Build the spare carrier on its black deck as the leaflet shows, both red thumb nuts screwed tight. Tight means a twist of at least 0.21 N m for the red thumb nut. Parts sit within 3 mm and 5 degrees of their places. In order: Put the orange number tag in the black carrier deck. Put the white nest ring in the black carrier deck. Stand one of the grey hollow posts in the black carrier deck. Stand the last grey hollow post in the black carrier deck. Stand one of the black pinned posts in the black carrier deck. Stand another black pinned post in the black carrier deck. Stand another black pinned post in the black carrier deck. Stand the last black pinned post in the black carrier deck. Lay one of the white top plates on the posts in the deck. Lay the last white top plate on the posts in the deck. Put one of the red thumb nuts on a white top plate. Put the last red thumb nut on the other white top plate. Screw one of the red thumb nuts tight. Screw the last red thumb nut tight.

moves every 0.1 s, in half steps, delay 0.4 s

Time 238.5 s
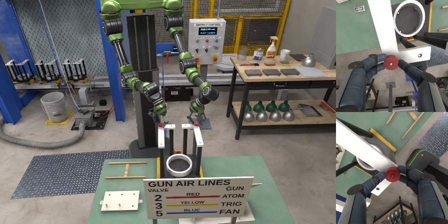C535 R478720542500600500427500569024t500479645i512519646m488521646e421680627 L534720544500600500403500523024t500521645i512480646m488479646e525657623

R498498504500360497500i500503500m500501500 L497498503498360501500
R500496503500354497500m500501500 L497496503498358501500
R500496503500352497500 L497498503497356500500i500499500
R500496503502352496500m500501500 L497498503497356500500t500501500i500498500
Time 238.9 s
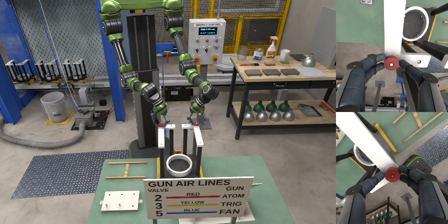C535 R478720542499600500407499536030t500475645i512522646m488523646e421677623 L535720543501600501401501484029t500524645i512478646m488477646e524666630

R498496504503362497500 L497498503497364500500m500499500
R500494506503400497500 L497496500497402500500
L497496500497446500500t500501500
Lt500501501
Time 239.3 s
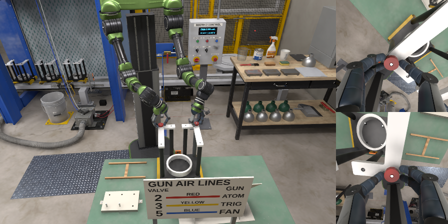C535 R478720542499600499410499456032t500475645i512524646m488524646e425667611 L535720544501600502443502418029t500524645i512477646m488477646e518676641

R498496504500494500500t500499500
R497498503
Lm500499501
hold
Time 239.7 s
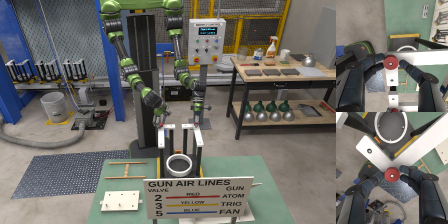C535 R478720543501600500445500417032t500475645i512524646m488525646e429659605 L535720543500600500492500400032t500525645i512476646m488476646e515679644

R497498503500502500500t500504500i500495500m500495500 Lt500494500i500504501m500504501
R497498503500504500500 L500498503500504500500m500505500
R498498504500510500500m500495500 L500498503500508500500i500504501m500506500
R498498504500514500500t500499500i500499500m500499500 L500498503500514500500t500497499i500502499m500503499
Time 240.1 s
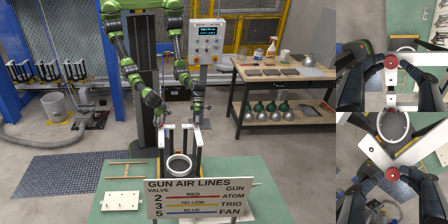C535 R478720543501600500446500416033t500474645i512524646m488525646e429658605 L534720543500600500493500400033t500525646i512476646m488475647e515679644

R498500501500540500500t500505499i500496499m500496499 L498498504500540500500t500491496i500507497m500507497
R498500501498580501500t500511496i500492497m500492497 L498500504500580500500t500487494i500510496m500510496
R498500501500618500500t500513496i500491497m500490497 L497498503500616500500t500489495i500508497m500508497
R498498501500640500500t500514495i500491497m500490497 L497498503500638500500t500486495i500510497m500510497
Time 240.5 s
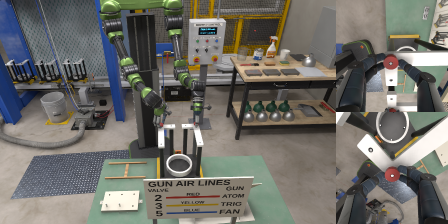C535 R478720543500600500444500417026t500477645i512521647m488521647e428659606 L535720544500600500491500400026t500521646i512478647m488478647e515679644

R498498501499648498500t500514495i500491497m500490497 L497496503498646501500t500485495
R498498501499650498500 L498496501498648501500i500510497
R498498501499650498500 L500496503498650504500
R497498500499650498500 L500496503500650503500
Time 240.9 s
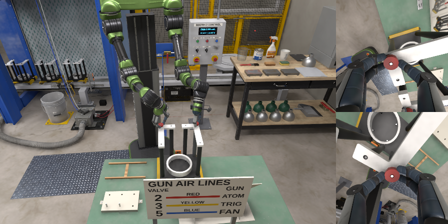C535 R478720542499600500413499451023t500478645i512518646m488519646e424669613 L534720544501600501448502414024t500521645i512480646m488480646e519675640

R499498498497624497500 L498496504501624504500
R499496498496580498500 L498496504501580504500
hold
Rt500509498i500495499m500494498
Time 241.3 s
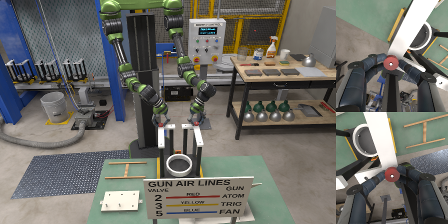C535 R478720542499600501405499532023t500478644i512518646m488519646e421678624 L534720544502600500402502481023t500521645i512480646m488480646e524664628

hold
R498498501t500510497i500493498m500491497
R498498501t500508497i500494498m500493498 Lt500489496i500507498m500508498
R498498501500496500500t500503499i500498499m500497499 L498496501499496498500t500496499i500502499m500503499
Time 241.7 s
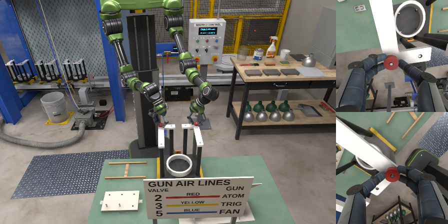C535 R478720542500600501429500570023t500479644i512519646m488519646e421680627 L534720544499600500403499525023t500521645i512480646m488480646e525656622

R498498501500492500500t500499500i500501500m500501500 L498496501499492498500t500501500i500499500m500499500
R498498501500484500500t500498500i500502500m500502500 L498496501500484500500t500502500i500498500m500498500
R497498503500470500500t500497500i500502500m500502500 L498496501500470500500t500502500i500498500m500497500
R497498503500434500500 L498498501500436500500i500498500m500498500
